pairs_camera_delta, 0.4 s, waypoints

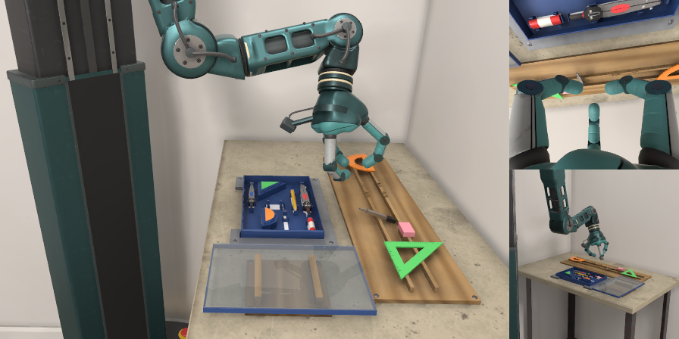R 183 2 828, 32 86 40, 58 -51 64, 37, tips 0 -27 137, 23 13 136, -23 14 137. Base. Camera 427, 2 -91 -41

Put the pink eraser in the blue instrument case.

position x=+26 y=-2 z=-22 rotation rx=+16.5 ry=+39.9 rz=+6.0 thumb thumb_x=+0 thumb_y=+0 thumb_z=+0 index index_x=+0 index_y=+1 index_z=+0 middle middle_x=+0 middle_y=+0 middle_z=+0
